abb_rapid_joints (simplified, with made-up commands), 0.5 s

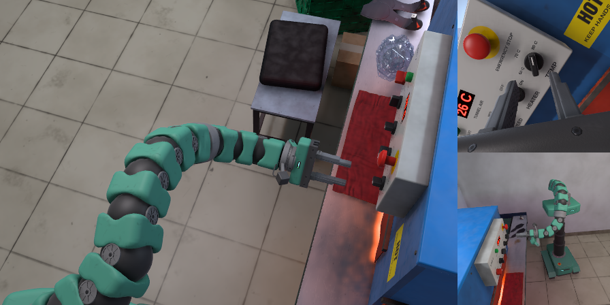R joints 56 22 -29 18 -72 26 14, 510 -537 1075, -15 -99 1, -64 9 -77, 39. Torso joints 439. Camera -18 -404 2119, 46 13 -88, 17 -98 -5
MoveAbsJ [56.1,22.1,-28.9,17.6,-72.3,26.1,14.2], v10, fine, tool0;
g_MoveTo 38.9;
Set_torso [438.6];

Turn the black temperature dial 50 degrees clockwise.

MoveAbsJ [55.1,22.1,-29.0,17.7,-70.9,26.3,14.1], v20, fine, tool0;
